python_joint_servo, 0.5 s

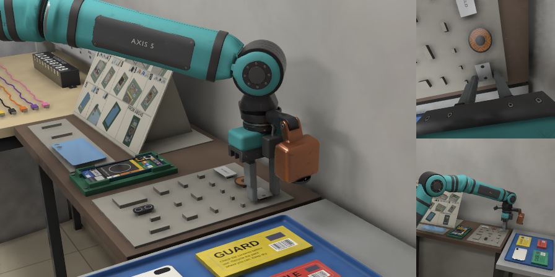R joints 55 26 80 0 74 51, 547 -691 23, 0 0 -100, 96 -27 0, 37. Camera -235 -1386 504, 64 68 -34, 71 -70 -6
arm.servo_j([0.958, 0.453, 1.388, 0.004, 1.297, 0.889])
arm.gripper.move(0.037)

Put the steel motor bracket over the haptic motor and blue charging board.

arm.servo_j([0.959, 0.455, 1.389, 0.004, 1.296, 0.889])
arm.gripper.move(0.027)
